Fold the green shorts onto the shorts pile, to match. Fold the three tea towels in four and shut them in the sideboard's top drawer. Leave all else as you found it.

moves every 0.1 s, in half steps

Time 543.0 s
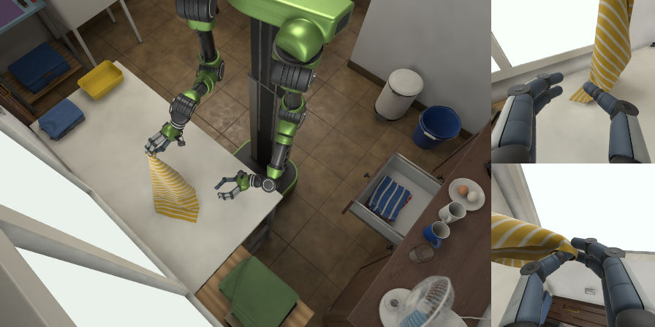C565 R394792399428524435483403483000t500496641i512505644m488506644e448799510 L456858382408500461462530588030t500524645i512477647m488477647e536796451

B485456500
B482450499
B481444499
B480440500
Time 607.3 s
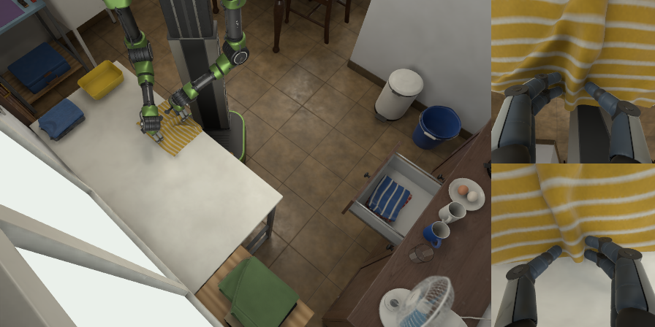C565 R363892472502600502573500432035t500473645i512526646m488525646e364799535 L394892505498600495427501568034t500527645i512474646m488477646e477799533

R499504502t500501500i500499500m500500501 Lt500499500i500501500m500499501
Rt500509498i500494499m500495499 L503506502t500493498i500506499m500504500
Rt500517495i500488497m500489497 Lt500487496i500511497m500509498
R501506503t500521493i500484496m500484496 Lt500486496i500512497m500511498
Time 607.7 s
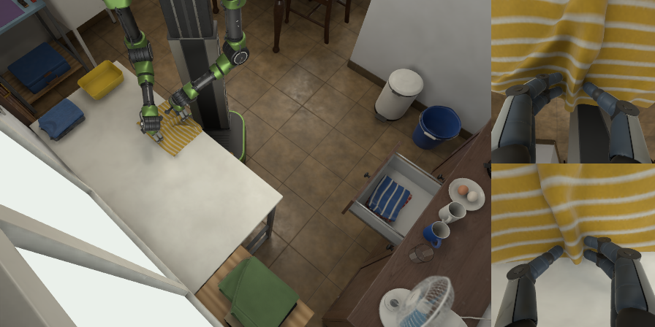C565 R363892472502600502573500432025t500479644i512522645m488521645e364799535 L394892505498600495427502568025t500521644i512478645m488479645e477799533

Rt500517494i500486496m500486496 Lt500486495i500512497m500512497
Rt500508498i500492499m500492499 Lt500492498m500508499
Rt500500502i500498501m500498501 Lt500498500i500503500m500503500
R501502503t500497503i500501502m500501502 L501504503t500503503i500499502m500500502
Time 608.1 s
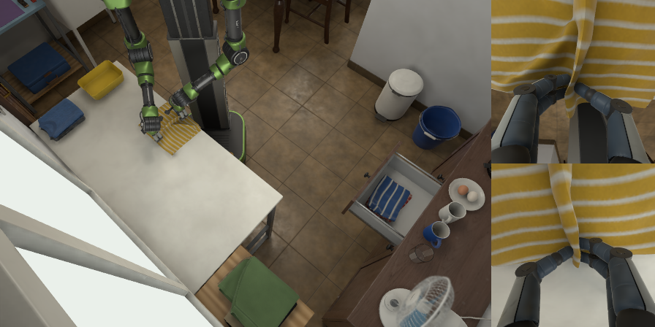C565 R363892472502600503573500432002t500492640i512511643m488510643e364799535 L395892505498600496427501568005t500510641i512489643m488488643e477799533

Rt500496503i500502502m500502502 L501506503t500504503i500497502m500499502
Rt500496503 Lt500504503i500497502m500498502
R499504502i500503502m500503502 Lt500503502
Rt500497502 Lt500503501i500498501
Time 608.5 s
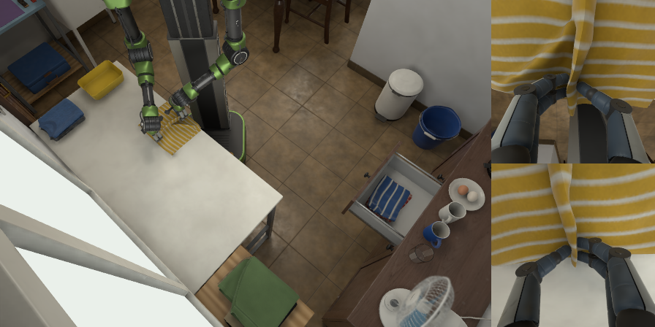C565 R363892472502600502573500432005t500489643i512511645m488511644e364799535 L394892505498600496427501568010t500514644i512486645m488487644e477799533

R499506502t500497501i500504501m500504502 Lt500503501i500498501m500497502
Rt500494502i500506502m500506503 L503506502t500505501i500496501m500495502
R501504503t500492502i500508502m500508503 Lt500506502i500495501m500493502
Rt500491502m500509502 Lt500506502i500495501
Rt500491502i500507502m500510503 Lt500506502i500495501m500492503
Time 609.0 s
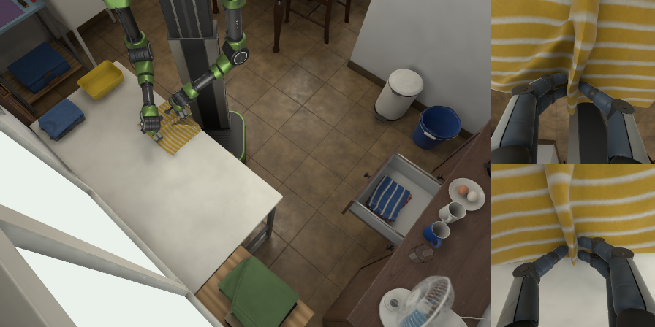C565 R363892472502600502573500432015t500483645i512516645m488514645e364799535 L394892505498600496427501568016t500517644i512483646m488485645e477799533

Rt500493501i500507501m500510502 Lt500506502i500495501m500493503
Rt500493501i500507501m500509502 Lt500507502m500492503
R499506502i500506501m500509502 L503506502m500492503
R499504502t500501500i500500501m500501501 Lt500500501i500501500m500498501
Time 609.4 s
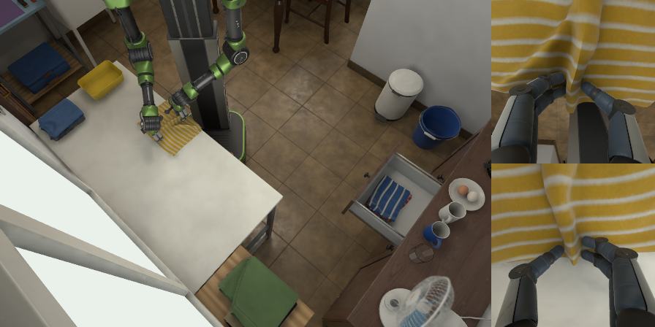C565 R363892472502600502573500432025t500477645i512521646m488519646e364799535 L394891505497600496427501568023t500521645i512479647m488482646e477799533

Rt500510497i500493498m500494499 Lt500494499i500505499m500503500
Rt500519493i500486496m500487496 Lt500489496i500509497m500507498
Rt500522490i500482494m500483494 Lt500488495i500509497m500508497
Rt500517492i500485495m500486495 Lt500488495i500510497m500509497
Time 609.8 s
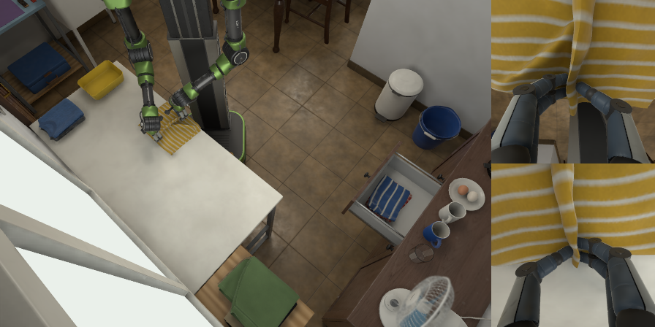C565 R363892472502600503573500432000t500492640i512510643m488510643e364799535 L394892505498600496427501568007t500511642i512487644m488487644e477799533

R502502501t500509496i500491497m500491497 Lt500492497i500506499m500507499
Rt500507498i500494498m500493498
Rt500504499i500496499m500495499 Lt500497500i500502500m500503500
R501504503t500502500i500498500m500497500 L503506502t500499500i500501500m500502500
Rt500500501i500499501m500499501 Lt500501502i500499501m500500501
Rt500499502i500500501m500501501 Lt500502502i500498501m500499502
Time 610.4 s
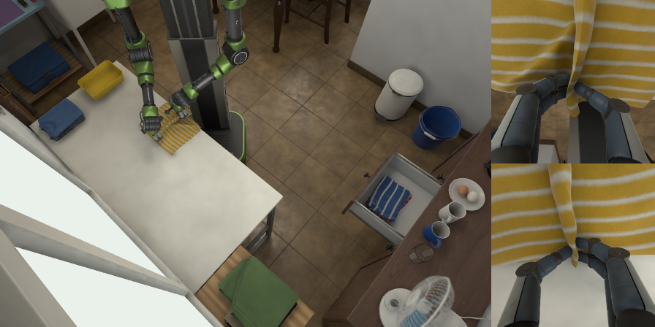C565 R363892472502600502573500432001t500490642i512509644m488509644e364799535 L394892505498600496427501568004t500510643i512489645m488490644e477799533

Rt500498502i500502501m500502502 Lt500503502m500498502
Rt500502500i500499500m500499501 Lt500498500i500501500m500501501
Lt500498500i500501500m500500501
Rt500506498i500496499m500496499 Lt500494498i500504499m500503500
Rt500509496i500493498m500493498 Lt500490495i500508497m500507498
R499504502t500516492i500488495m500488495 Lt500484492i500512495m500512496
Rt500518490i500486494m500486494 Lt500483491i500513495m500514495
Ri500486494 Lt500481490i500514494m500515494
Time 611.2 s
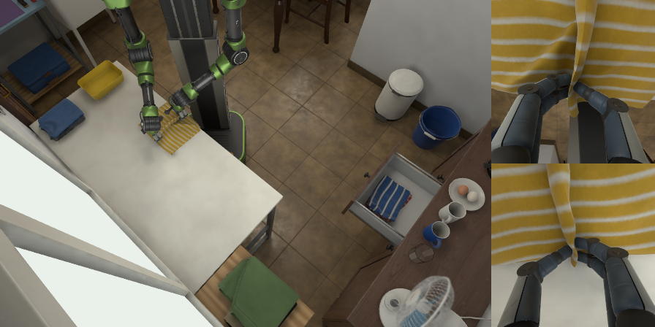C565 R363892472502600502573500432000t500491642i512509644m488508644e364799535 L394892505498600496427501568000t500508643i512491645m488491644e477799533

Rt500518490m500486494
Li500515493
hold
hold
R501506503
L505506503
R501504503
hold
Lm500515493
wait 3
R499502502 L505504503
R499494502 L505496503
R499484502498500499500 L505486503
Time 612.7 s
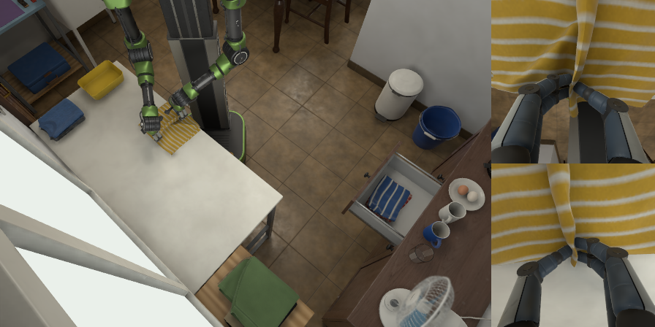C565 R363892472502600503573500432000t500491642i512508644m488508644e364799535 L394891505498600496427501568000t500508643i512491645m488492644e477799533

R501468503i500486494 L502470504
R501452503498498496500 L501454503498500499500
R499438502493498492500 L500440504493500496500
R498432503488498489500m500485494 L501432505486500492500
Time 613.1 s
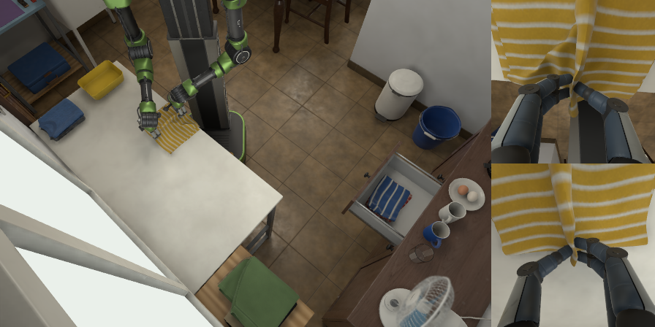C565 R363884472505600500573496432000t500491642i512508644m488508644e363799540 L395884505499600494427504568000t500508643i512491645m488492644e479799535

R498428503486500485500 L501428505483500490500
R500426504486500485500t500519490 L500426504479500488500
R498426503484500484500i500485493 L500428504480500486500
R499428502482500483500m500485493 L500430504480500486500
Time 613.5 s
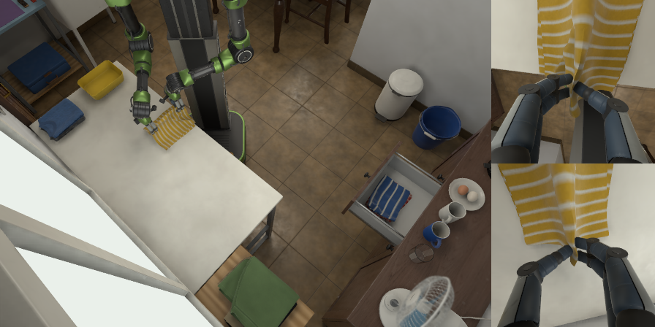C565 R363872472515599491572483433000t500491642i512508644m488508645e363798549 L395871505506598483428516567000t500508643i512491645m488492644e483799535

R499430502481500480500 L498428503479502484500
R499428502480500479500 L498426503479502481500
R498426503478500478500 L498424503478500478500
R498428503478500478500 L498428503477498475500
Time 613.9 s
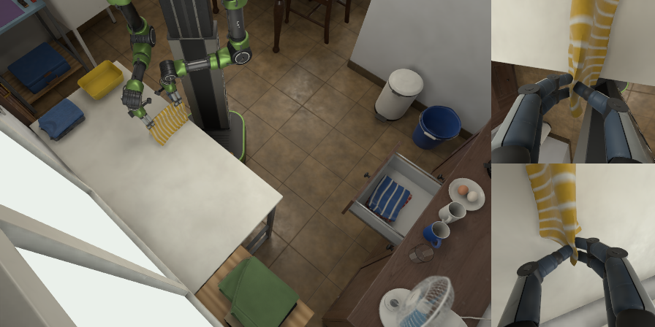C565 R363859472526594480569467436000t500491642i512508644m488508645e365796557 L395859505516594471431532565000t500508643i512491645m488492644e481799534

R498436503479500476500 L498436503477500475500t500481490
R498446503478502478500 L499446502479500476500
R502460501481506480500 L505462499481506480500
R507474500486512485500 L515476490486512485500
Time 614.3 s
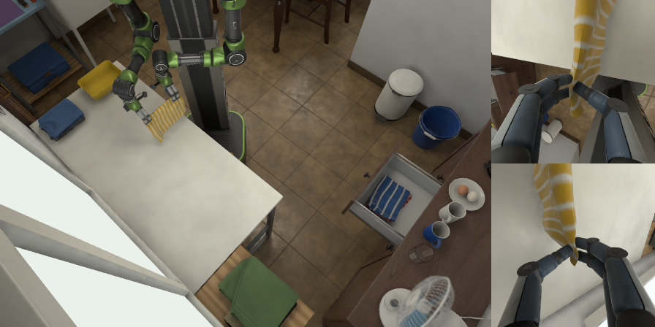C565 R363851472537587469563451440000t500492642i512509645m488508645e370794563 L395851505528587460437548561000t500508642i512491645m488492644e476799532

R518484492490516490500 L534486478490518490500
R528492488493520492500 L551492463493520492500
R535492483495522493500 L564494454495522493500
R538494482495524493500 L569496448495524493500
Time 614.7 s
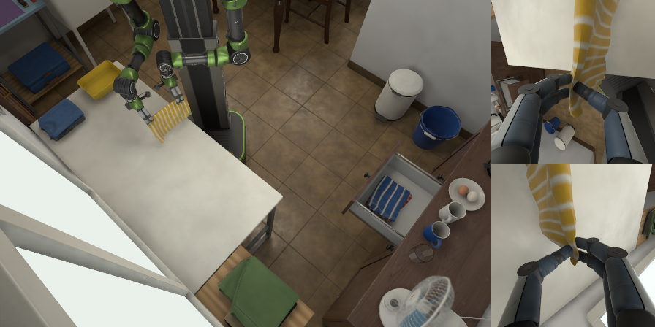C565 R368849470538584461553446435000t500492642i512509645m488509645e370793565 L403849499527584453447554566000t500508642i512491645m488492644e480799533

R537492484494524494500 L567494448494524494500
R536494486493526496500 L560494452492524493500
R534492489493526496500 L556494454491526495500
R535494490493526496500 L555494456491526495500
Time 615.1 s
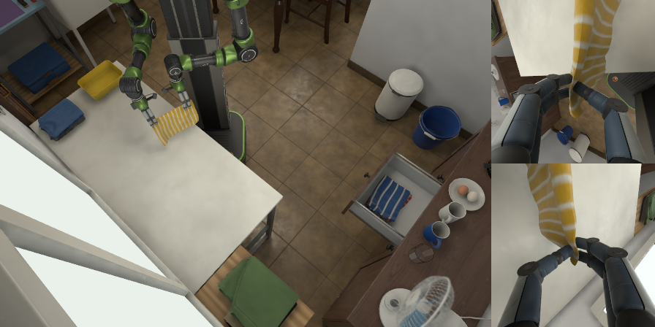C565 R374848467533582453542442430000t500492642i512509645m488509645e366792567 L413848490522582446459558571000t500508642i512491645m488492644e488798537

R535492490493524496500 L556492454493526496500
R536492489493524496500 L555492453493526496500
R536492489491526495500 L555492453491526495500
R538494490491526495500 L553494452490526497500
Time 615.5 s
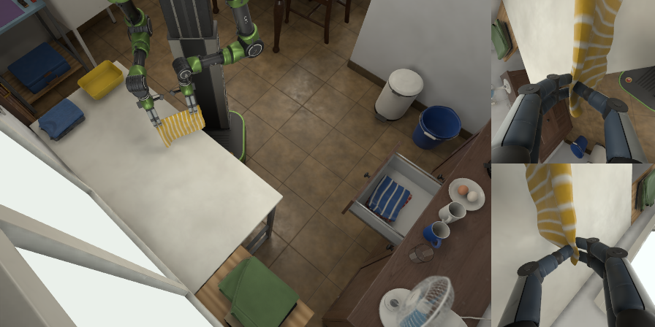C565 R380847465527579445530438427000t500492642i512509645m488509645e361792568 L422847482515579440471561574000t500508642i512491645m488492644e494796542

R538494490491526495500 L554494450490526497500
R540492491493526496500 L554492450490526497500
R540492491492526498500 L551492451490526497500
R542492492492526498500 L551492451492526498500
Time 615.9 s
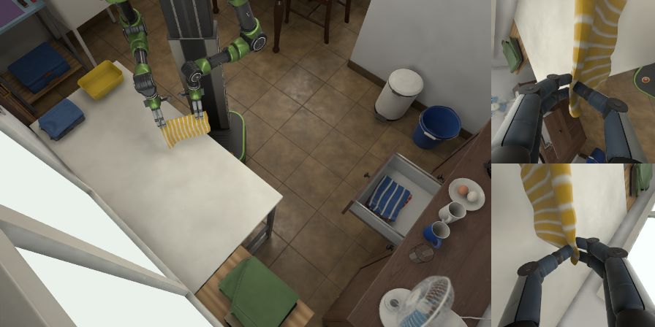C565 R386845463519576438518435426000t500492642i512509645m488509645e355792568 L430846473506576435483565574000t500508642i512491645m488492644e497795549

R543492490492526498500 L552492449492526498500
R544492491492526498500 L550492448491526499500
R543494490492524498500 L548494452489524498500
R539494492491522499500 L543494458491522499500
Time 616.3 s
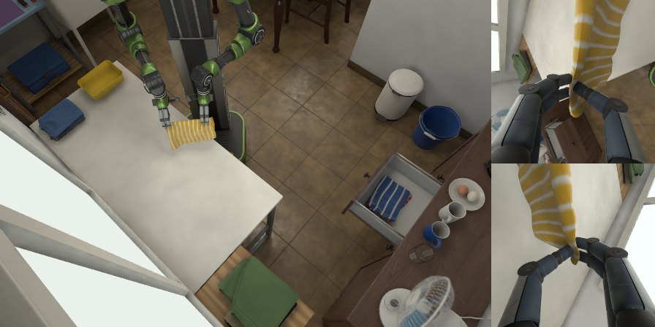C565 R393844461510572432506431428000t500492642i512509645m488509645e349793563 L439845465497572431494569573000t500508642i512491645m488492644e496793557

R532496493494518499500 L534494464492518498500
R525496496496514500500 L525494473494514499500
L516498484
R507498500 L508498493498504499500
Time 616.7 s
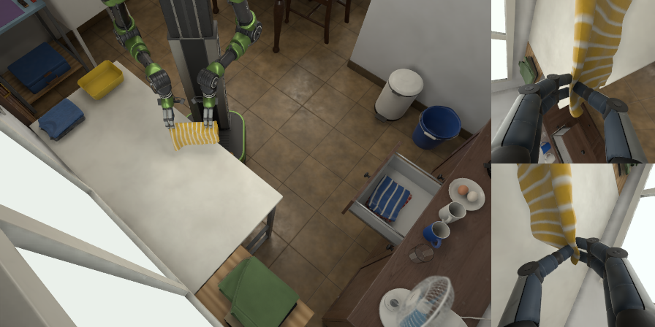C565 R397844460505571429500429429000t500492642i512509645m488509645e347793559 L443844460492570430500571571000t500508642i512491645m488492644e492793560

L503500499
hold
hold
hold
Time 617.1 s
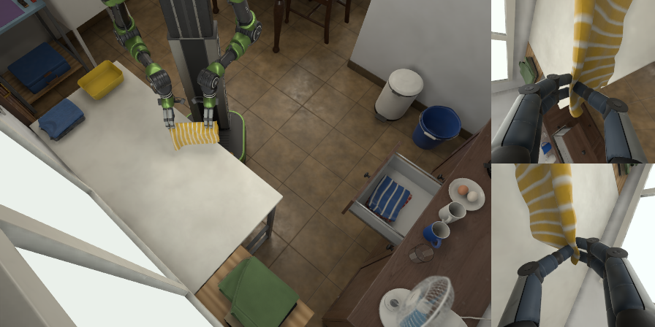C565 R397844460505571429500429429000t500492642i512509645m488509645e347794559 L443844460492570429501571571000t500508642i512491645m488492644e492793561

hold
R497500501 L500500500
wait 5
L500498500
B500501501
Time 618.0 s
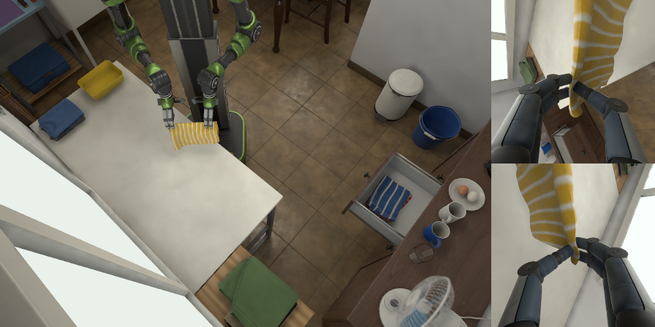C565 R397844460505571429500429429000t500492642i512509645m488509645e347794559 L443844460492570429501571571000t500508642i512491645m488492644e492793560

B503506506
B508514515
B512523526
B516531535
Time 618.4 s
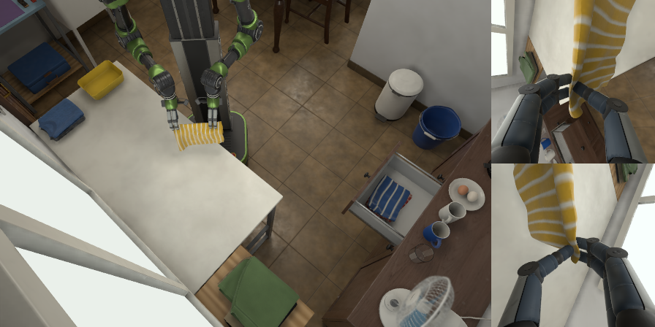C565 R405844457508570429503429430000t500492642i512509645m488509645e352793553 L451843459495570429498571570000t500508642i512491645m488492644e497793561

B520539543
B523546550
R504500498 B525552557
B527557562
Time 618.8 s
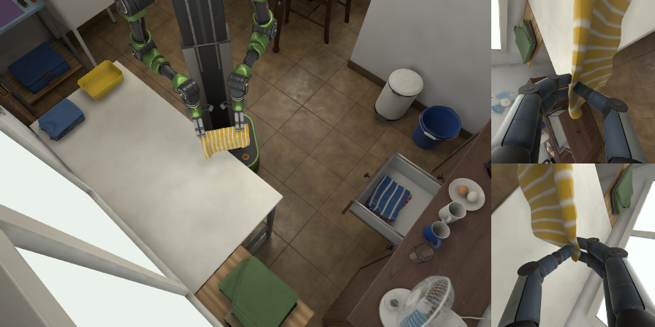C565 R440844446518571432514429431000t500492642i512509645m488509645e372794534 L485844454505570429487571570000t500508642i512491645m488492644e514793563

B528560565
B528562567
B529562568
B529561567
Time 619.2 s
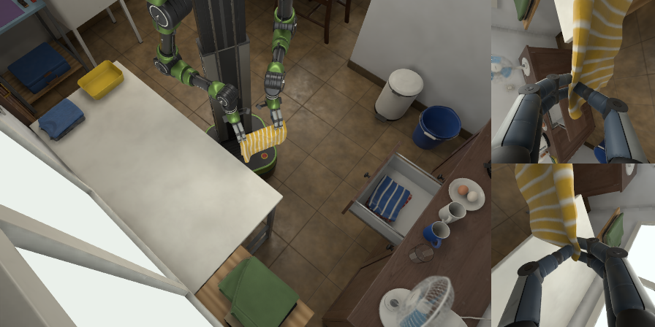C565 R488844440532571437527429435000t500492642i512509645m488509645e404794514 L530844458519571432474571566000t500508642i512491645m488492644e537793570

B528559565
B526556561
B524551556
B522545550
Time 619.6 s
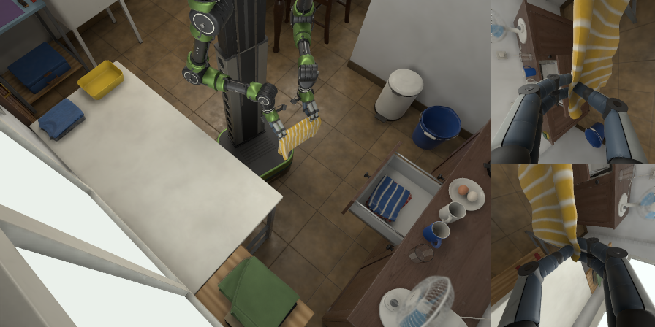C565 R532844444543571444539429441000t500492642i512509645m488509645e436794501 L571844469531571436462571560000t500508642i512491645m488492644e557793581

B519538543
B516530534
B512522525
B507514515
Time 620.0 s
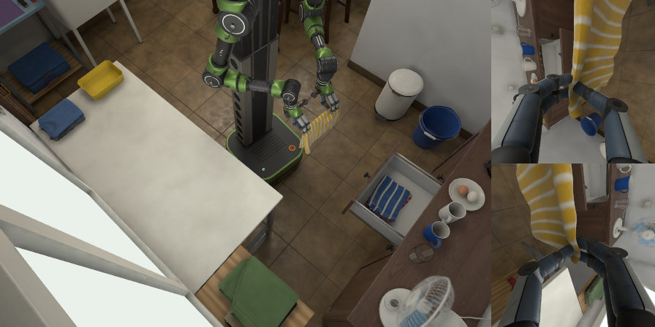C565 R557844450548571448545429446000t500492642i512509645m488509645e455793496 L593844479538570440456571555000t500507642i512491645m488492644e567793588

B503505506
B504501501
B511501501
B519504503
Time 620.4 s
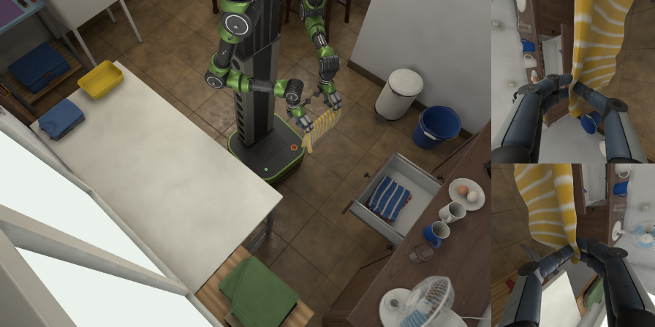C565 R560843450549570449545429446000t500492642i512509645m488509645e459794494 L595843480539570440455571554000t500507642i512491645m488492644e569793588

B527506505
B534508506
L511504497 B541510507
B546511508
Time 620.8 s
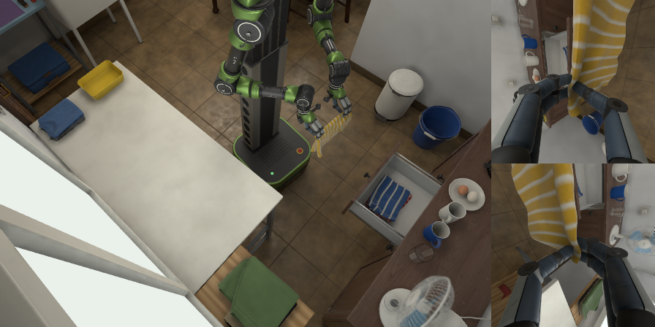C565 R573844442550570450547429447000t500492642i512509645m488509645e471794484 L608844472540570441454571554000t500507642i512491645m488492644e579793580

B550511509
B554512510
B558513511
B562514511
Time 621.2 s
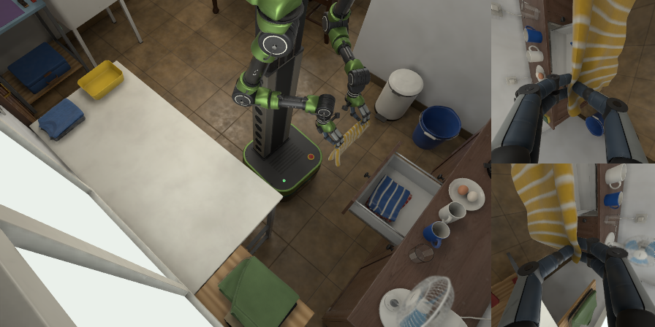C565 R595843429552570451548429448000t500492642i512509645m488509645e492794468 L628844460542570442453571552000t500507642i512491645m488492644e597793567

B564514511
B565515511
B565515512
B564515512
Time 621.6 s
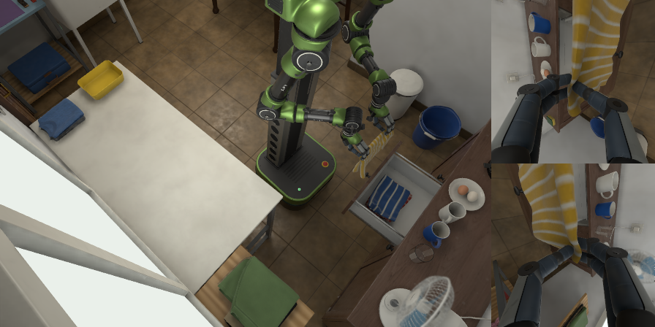C565 R622844414553571453550429450000t500492642i512509645m488509645e517794450 L655844446544570444451571551000t500507642i512491645m488492644e619793553

B562514511
B560513511
B557513510
B552512509
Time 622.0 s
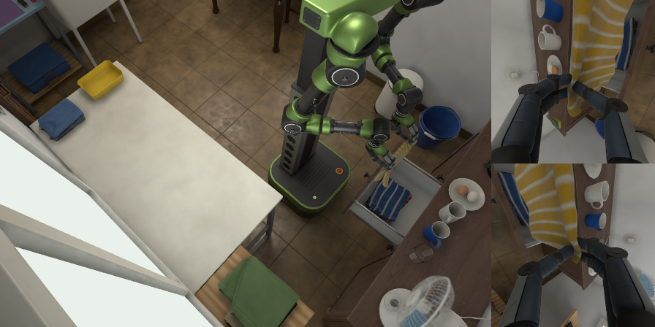C565 R647844401555571455552429452000t500492642i512509645m488509645e541794434 L679844434545570445449571549000t500507642i512491645m488492644e640793540

B547511508
B542509508
B536508507
B529506505
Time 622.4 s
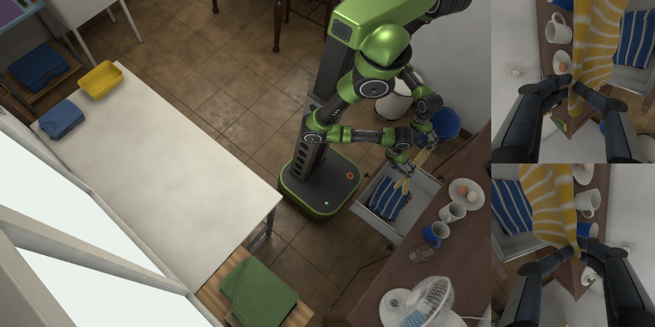C565 R666844393556571456553429453000t500492642i512509645m488509645e558793423 L697844427547571447448571548000t500507642i512491645m488492644e655793531

B522505504
B515503503
hold
hold
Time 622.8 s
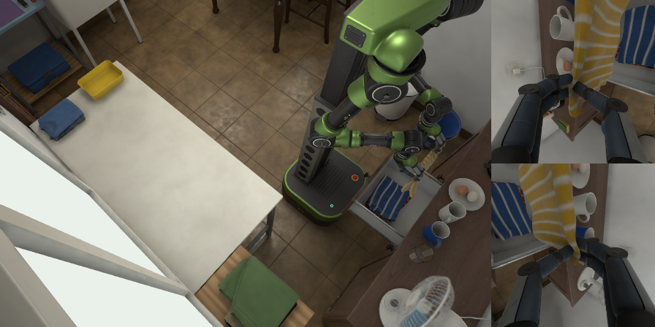C565 R673844389556571457553429453000t500492642i512509645m488509645e565793418 L703844424547571447447571547000t500507642i512491645m488492644e660793528

hold
hold
hold
hold
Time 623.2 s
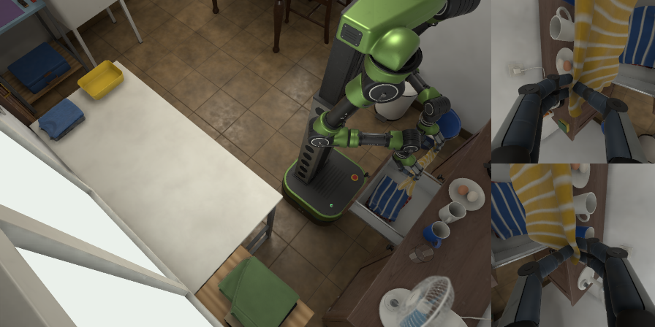C565 R671844390556570457553429453000t500492642i512509645m488509645e565794419 L702844424547570447448571547000t500507642i512491645m488492644e660793528

hold
hold
hold
hold
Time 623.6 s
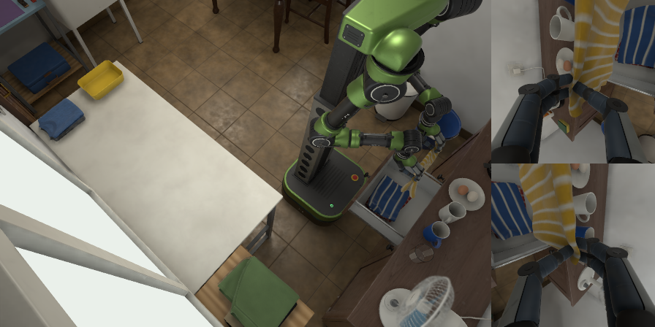C565 R672844390556571457553429453000t500492642i512509645m488509645e565794419 L703844424547570447448571547000t500507642i512491645m488492644e660793528

hold
hold
hold
hold
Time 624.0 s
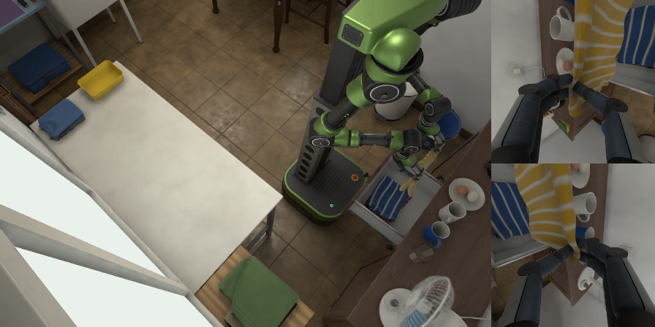C565 R672844390556571457553429453000t500492642i512509645m488509645e565794419 L702844424547570447448571547000t500507642i512491645m488492644e660793528

hold
hold
hold
hold
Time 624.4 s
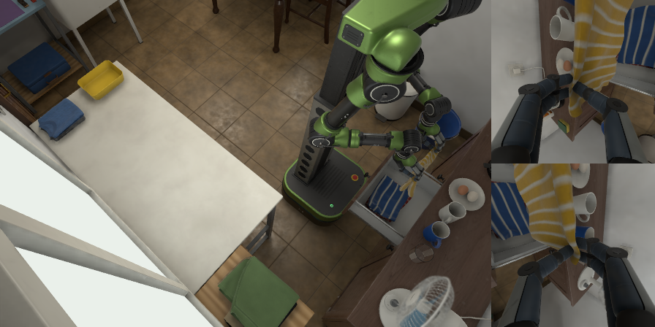C565 R672844390556571457553429453000t500492642i512509645m488509645e565794419 L702844424547570447448571547000t500507642i512491645m488492644e660793528

hold
hold
hold
hold
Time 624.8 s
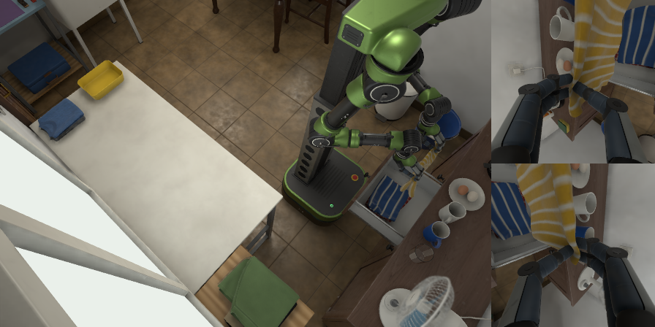C565 R672844390556571457553429453000t500492642i512509645m488509645e565794419 L702844424547570447448571547000t500507642i512491645m488492644e660793528

hold
hold
hold
hold
